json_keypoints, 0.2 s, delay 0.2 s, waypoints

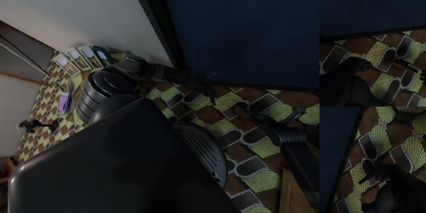R 495 -13 263, -6 83 -56, 44 -48 -76, 70, tips 15 5 124, 21 89 125, 4 90 125, -12 90 121, -27 89 109. L 419 164 274, -14 -81 -56, -52 -42 74, 96, tips 15 12 123, 21 -106 124, 4 -106 125, -12 -107 122, -28 -104 102. Base. Head 55 60. Camera 259 55 1002, -17 41 -90, 72 -57 -40
{"right": {"points": [501.7, -112.5, 330.7, 475.4, 8.3, 297.4, 514.4, -35.1, 229.5], "thumb": [15.3, 4.8, 124.2], "index": [20.8, 88.9, 125.3], "middle": [4.2, 89.7, 125.1], "ring": [-12.2, 90.4, 121.4], "little": [-26.9, 89.3, 109.1]}, "left": {"points": [435.6, 261.4, 341.7, 388.7, 139.1, 317.3, 448.8, 188.3, 231.1], "thumb": [15.5, 11.8, 123.1], "index": [21.3, -106.1, 123.9], "middle": [4.1, -106.2, 125.4], "ring": [-12.3, -107.1, 122.0], "little": [-28.4, -104.4, 102.2]}, "base": [0.0, 0.0, 0.000], "head": [0.961, 1.047]}

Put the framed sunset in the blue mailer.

{"right": {"points": [510.6, -100.0, 335.8, 471.8, 12.4, 288.0, 521.5, -32.1, 227.6], "thumb": [15.2, 4.5, 124.3], "index": [20.8, 89.1, 125.3], "middle": [4.2, 89.5, 125.1], "ring": [-12.3, 90.3, 121.4], "little": [-27.3, 91.2, 108.4]}, "left": {"points": [438.1, 257.8, 348.1, 378.5, 145.3, 308.8, 451.6, 193.0, 232.4], "thumb": [16.0, 12.2, 123.0], "index": [21.3, -105.9, 124.0], "middle": [4.0, -106.8, 125.9], "ring": [-12.4, -107.7, 121.6], "little": [-28.7, -104.9, 101.5]}, "base": [0.3, 0.5, 0.000]}
